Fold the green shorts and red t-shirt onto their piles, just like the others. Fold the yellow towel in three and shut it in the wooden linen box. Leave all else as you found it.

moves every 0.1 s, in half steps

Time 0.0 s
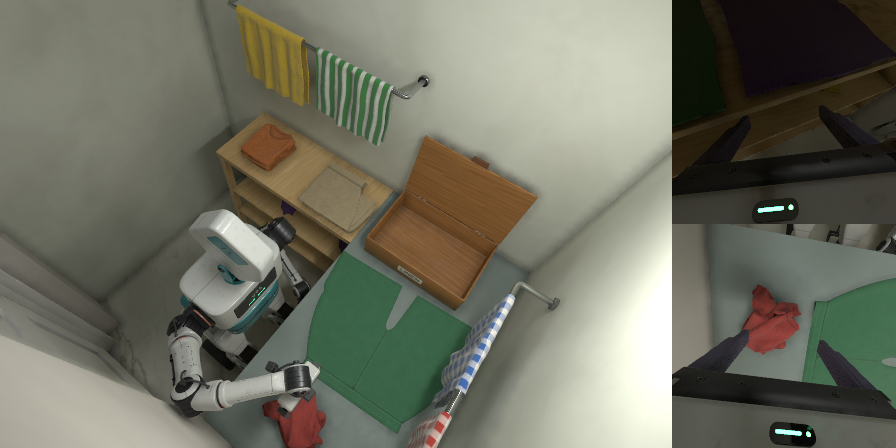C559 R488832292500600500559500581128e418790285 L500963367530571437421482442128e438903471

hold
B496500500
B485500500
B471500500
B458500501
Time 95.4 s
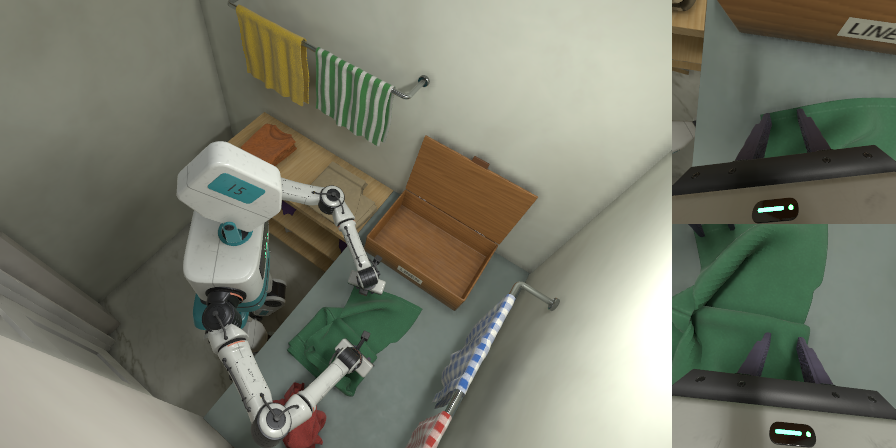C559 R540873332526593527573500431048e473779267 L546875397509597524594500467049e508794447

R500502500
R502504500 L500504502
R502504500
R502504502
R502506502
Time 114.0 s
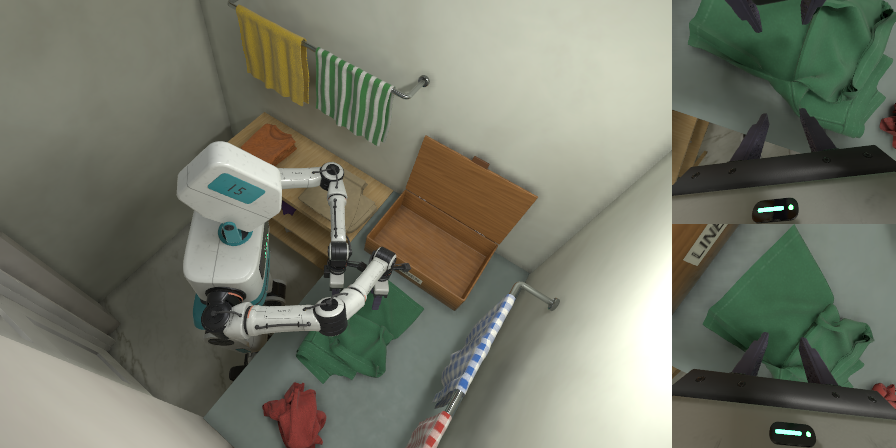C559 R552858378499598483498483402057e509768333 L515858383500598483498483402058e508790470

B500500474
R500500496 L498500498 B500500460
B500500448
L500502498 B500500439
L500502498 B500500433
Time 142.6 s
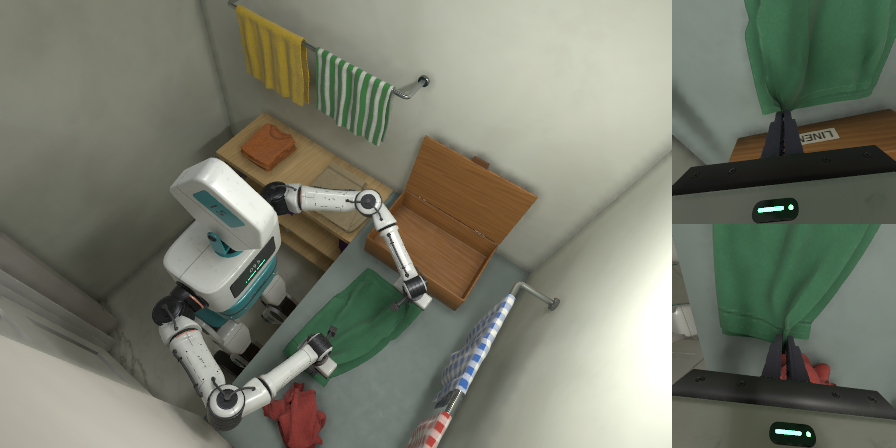C559 R498863316494600495576501435008e446769276 L587858380517596520424500565003e538771428

R509508493500500496500 L513516487498502500500
R504506496 L509508493
L504504496
hold
hold
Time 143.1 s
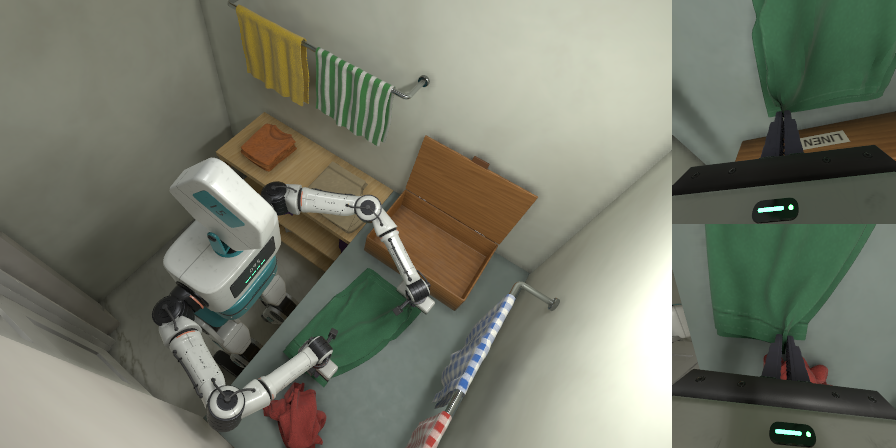C559 R499864314496600495576500435008e446770276 L589860378517597519425500566003e538773425

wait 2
R502500500 L502500500
R502502500 L504504500
R504506498 L508508499
R506510497 L512512499
R508514495 L514516499
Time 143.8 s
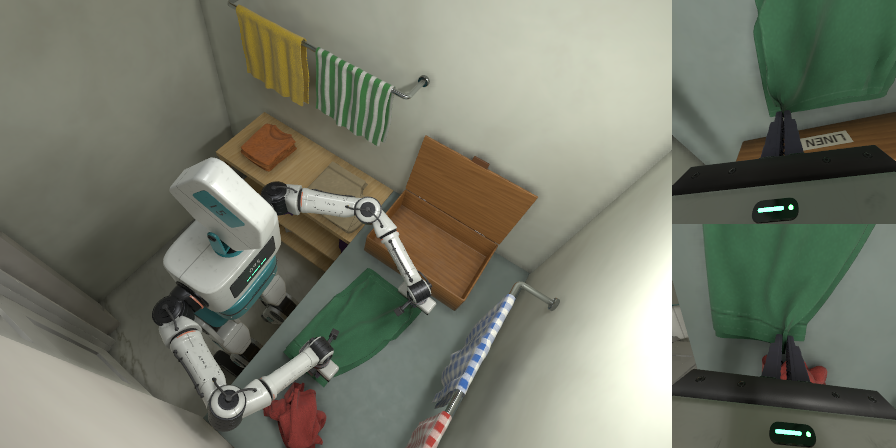C559 R500866314496600495576500435008e446771276 L590862378517597519425500566003e538775424

R508516495 L518522499
R506518497 L518524499
R506518497500498500500 L516526501
R506518497 L514524501
R504518498500500500500 L512526503
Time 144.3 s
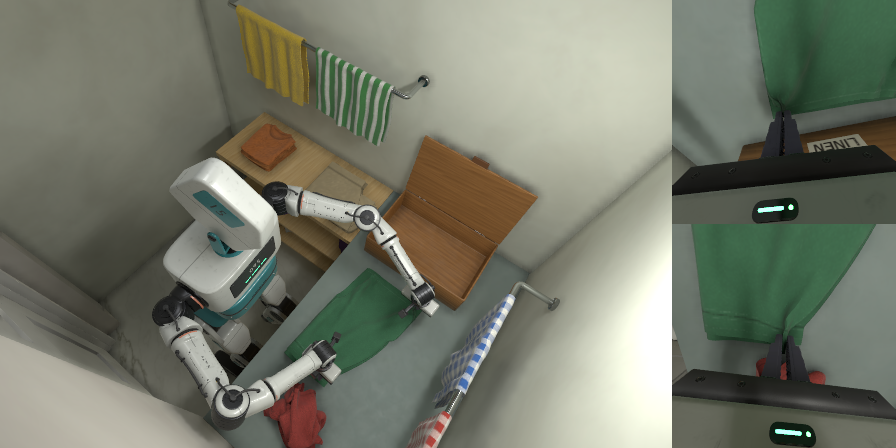C559 R502870313495600495577500436008e448774277 L595868378517597519425500566003e538781420

R502516500 L510522503
R500512500 L506518502
R500508498 L504512502
L504510502
R500504500
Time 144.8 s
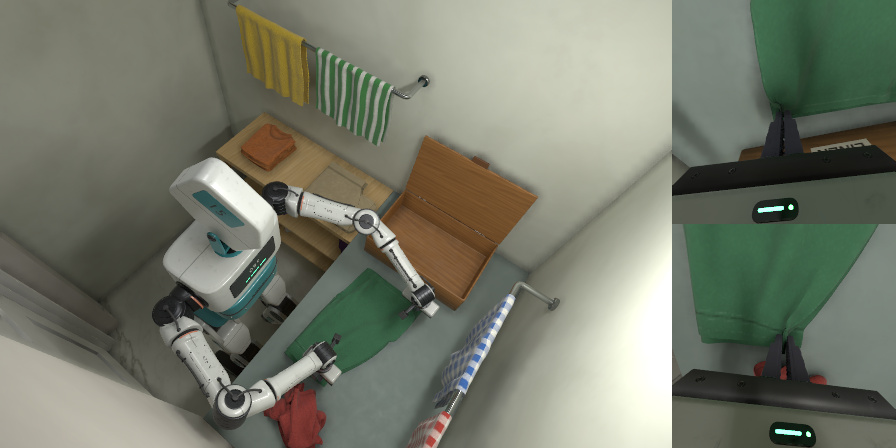C559 R502873313496600495576500435008e448776277 L596872378517597519425500566003e537784419

hold
hold
hold
R500500500500500500540 L502502500502500500540
R500500500500500500540 L502502500502500500540
R500502500500500502540 L500502500500500500540
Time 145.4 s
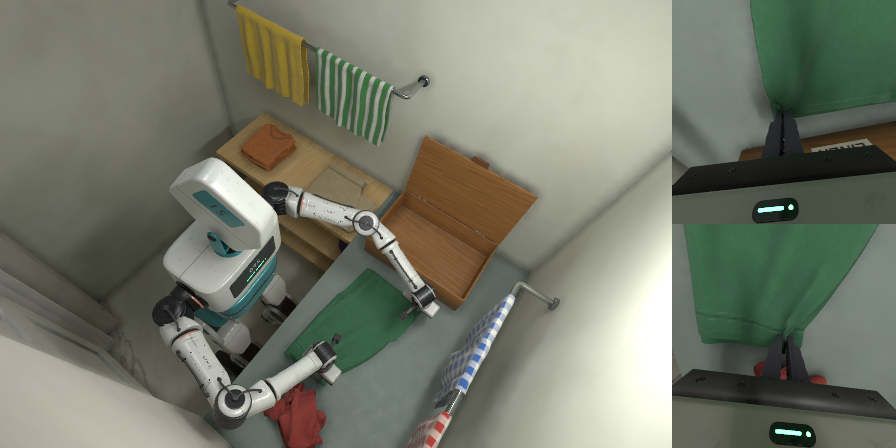C559 R502873313496600495576500435008e448776277 L596873378517597520425500566003e537784418

R500502500500500502540 L500500500500500500540
R500500500500500500540 L500500500500500500533
R500500500500500500534
hold
R500500500
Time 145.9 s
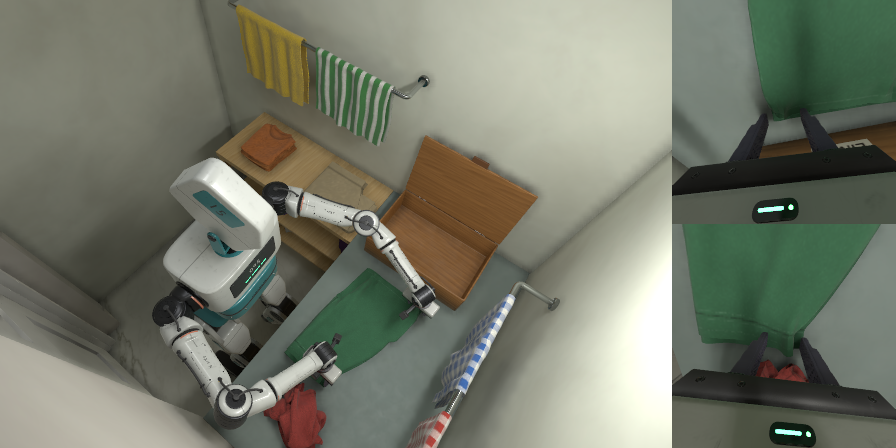C559 R502874313495600495576501435060e449776277 L596873378517597520425500566061e537784418

hold
hold
R500494500 L498492498
R500486500 L498482498498498502500
R500472498500500498500 L496466498496494504500e503476510
R502460498500502498500e494486498 L492454497494490505500e503468514
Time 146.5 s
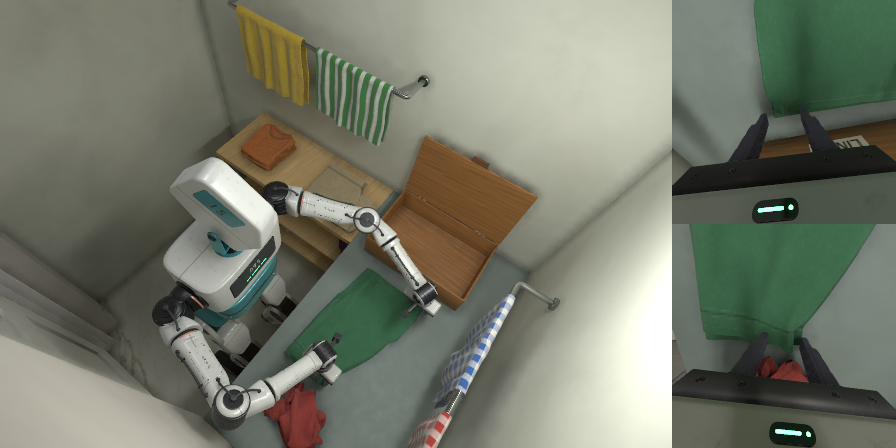C559 R502869313496600495576500435060e448774277 L596867378515597518423500564061e537782419

R502454498500508498500e492472497 L486446495490484505500e505466518
R502458498500514498500 L476448494489478507500
R506466498502524498500 L460458497490470505500
R510476501502532498500 L444472497492466503500
R512482501502536498500 L432476500492466503500
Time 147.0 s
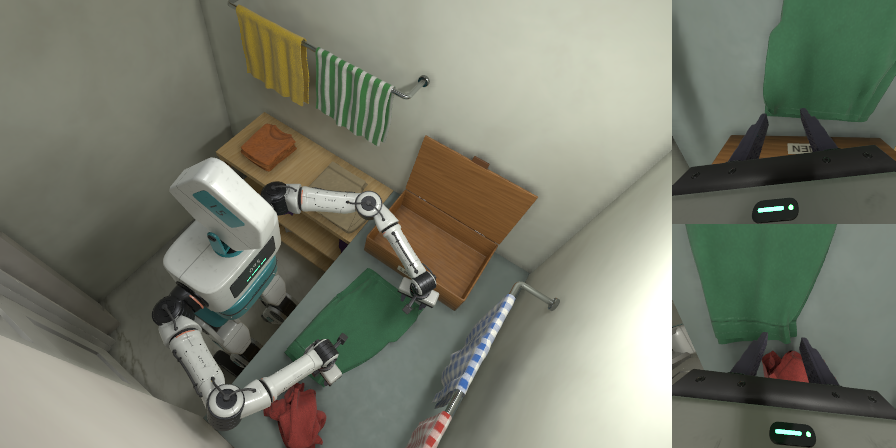C559 R504860312497600497561499421060e446769276 L585856377508599511409502542061e539773428

R512484503502536498500 L420480501492466503500e500464550
R512486503500534496500 L413484503494466503500
R514490503500530496500 L410486501494468503500
R512492503502530498500 L410490499494470503500
R512494505502530498500 L410492499494470503500
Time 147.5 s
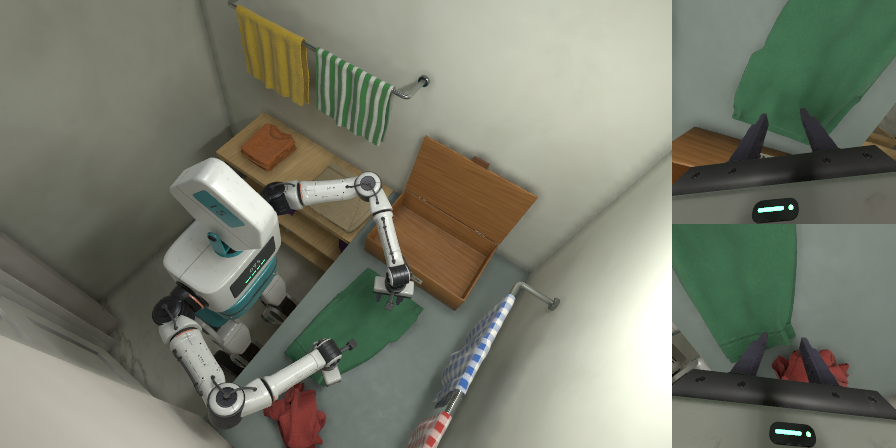C559 R507857313498600499533500406060e446768277 L561852377504600506401503512061e538765441

R510496505500530498500 L408494496494470505500e494480526
R510496503500530498500 L410494493494470503500
R508496503502532498500 L410496491494468503500
R504498502502534496500 L411498485494466503500
R502500502502536496500 L413500481496466502500
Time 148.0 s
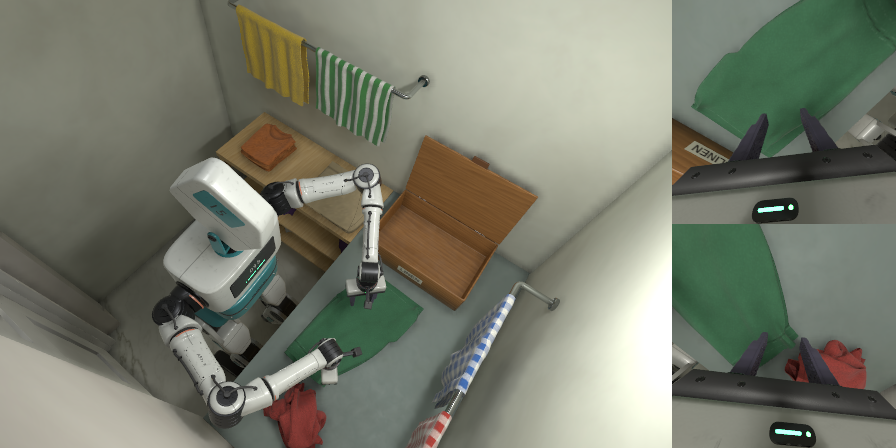C559 R509856314500600500506500400060e447767277 L539851374501600500401501485061e536760446

R502500502502536498500e500492502 L414502477500468500500e497482466
R502500502502534500500 L416502473502468500500e494478449
R502500502502534500500 L416500471502468500500e493480443
R500500502502534498500 L416502469500468500500e491484439
R500500502502532498500 L418504467500468500500e487484435
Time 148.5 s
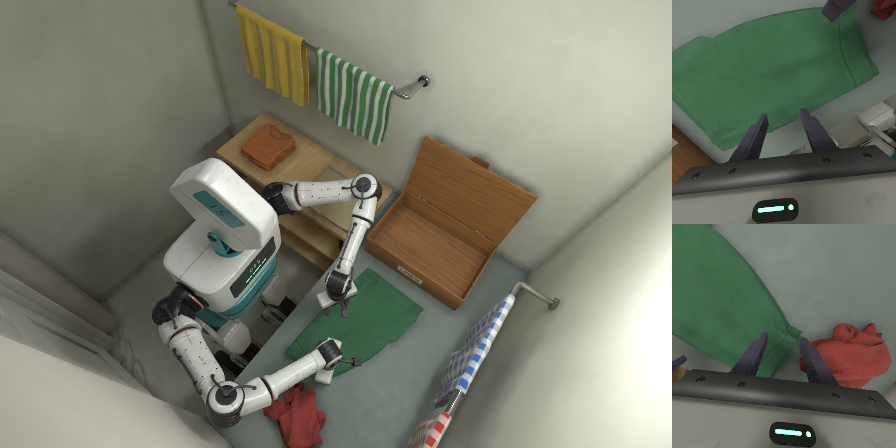C559 R509856315502600502472502404060e446765277 L516851367503600502411503455061e535755432

R500500502504532500500 L421504465500468500500
R500500502504532500500 L421504461500470498500
R500500502502532498500 L421504459500470498500
R498500504502530498500 L427506462500472500500
R498500504502526500500 L439506465500476500500
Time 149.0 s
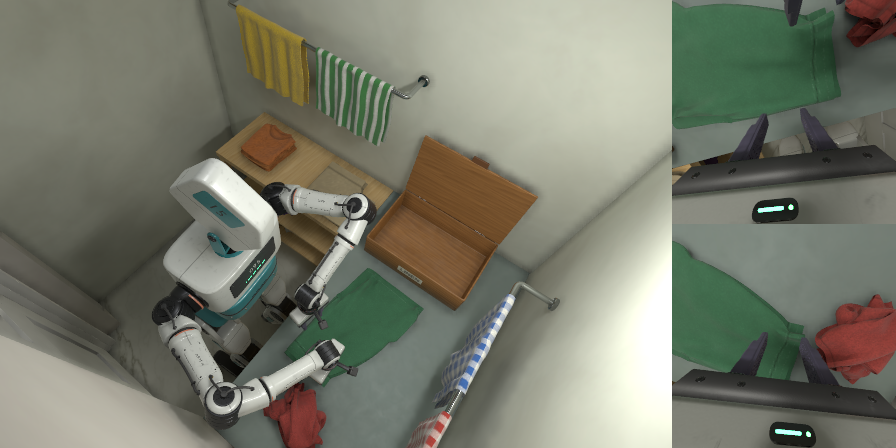C559 R509856316504600504443505418060e445765277 L492853355504600503429505430061e529752411

R498500502502520500500 L452506472500480500500e474496450
R500500502500512500500 L467504481500488500500
R500500500500508500500 L483502489500494500500
L493502493500496502500
R500500500
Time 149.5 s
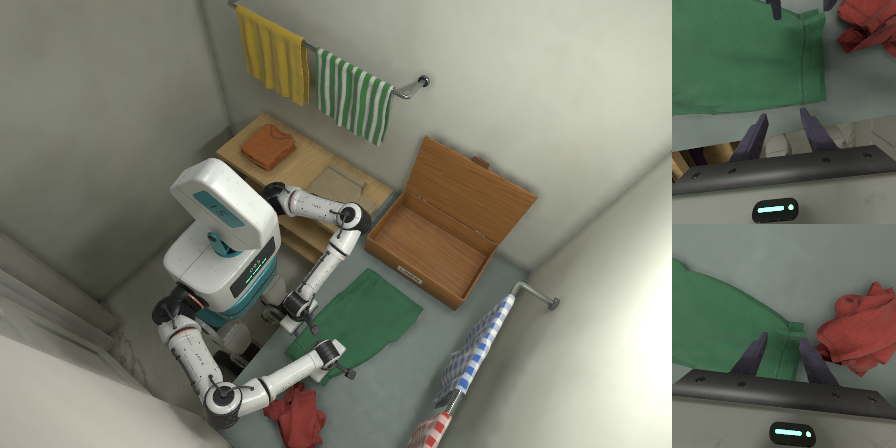C559 R509856316504600504435506424060e445764277 L486853351504600504435506424061e524752402

hold
hold
R498500500 L498500498
R496500498 L495500492
R494500496 L489502485
R492502495 L486506479
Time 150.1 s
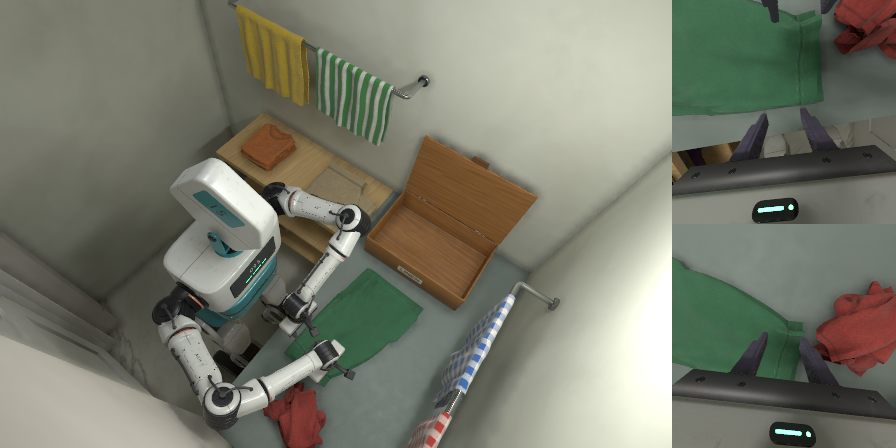C559 R508856315504600504435506424060e444764276 L485854349503600504435505424061e523753400

R488504495500498500500 L480508472
R487506493 L479510466498498500500
R487510491500498500500 L475514464
R485514491 L475518464500498500500
R485520493500498500500 L477522464500498500500
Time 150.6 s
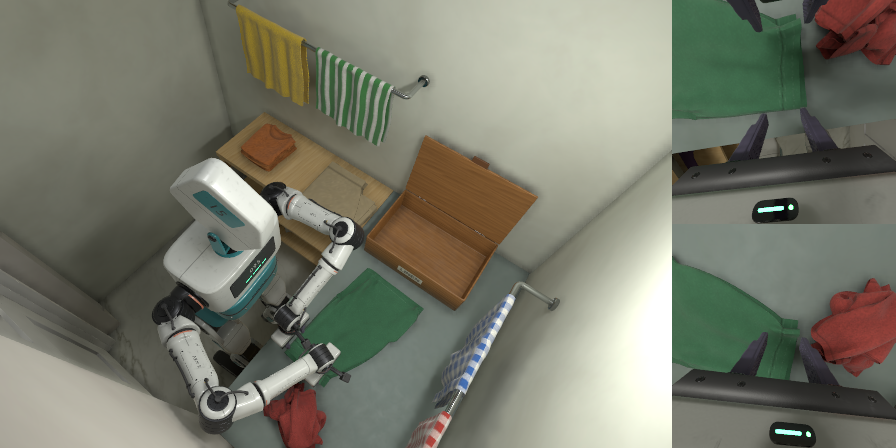C559 R505858314504600504436506423060e442765274 L480857341503600504436505423061e518757391

R487524493500498500500 L479528468e477516466
R490530495 L482534472498498500500
R492534497500498500500 L488538479
R496538498 L493542487
R498540498500498500500 L496542496
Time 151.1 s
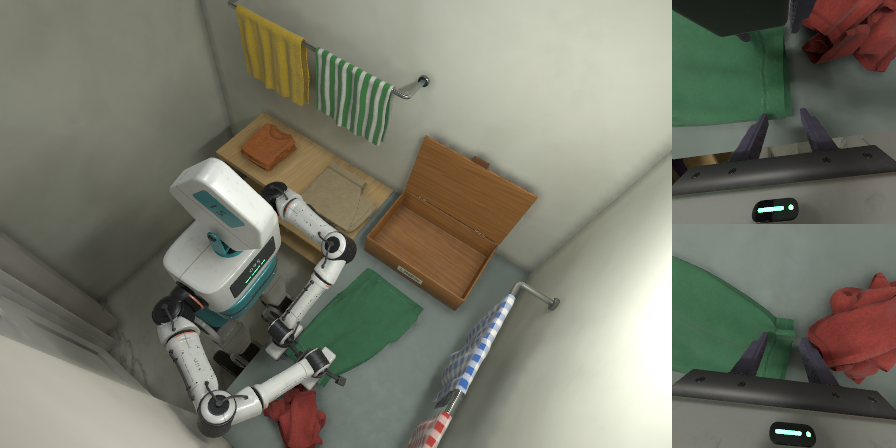C559 R502867312504600504438506422060e441769273 L475867334503600504437505422061e513764383

R500536500 L500538498
R500530500e511508507 L500530500
R500520500e508504505 L500518500500498500500
R500510500 L500510500
L500506500
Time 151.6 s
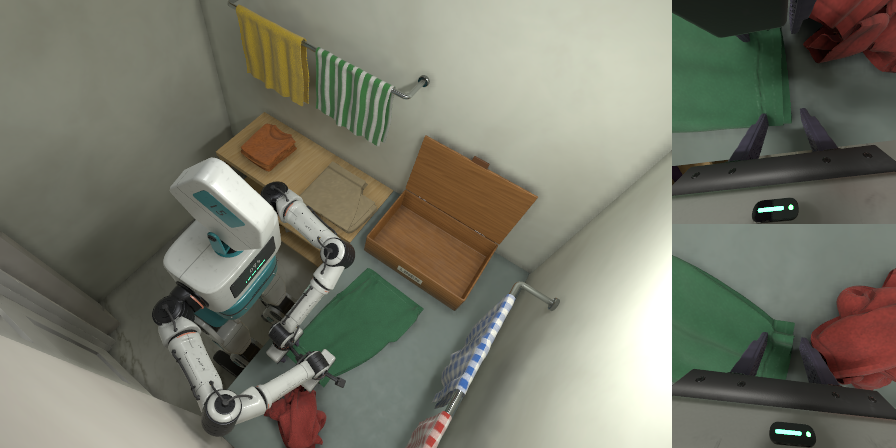C559 R502873312504600504438506421060e443772273 L475874334503600504438505422061e513768381

R500502498
hold
hold
hold
R500504500 L500502498
R500506500 L500504498
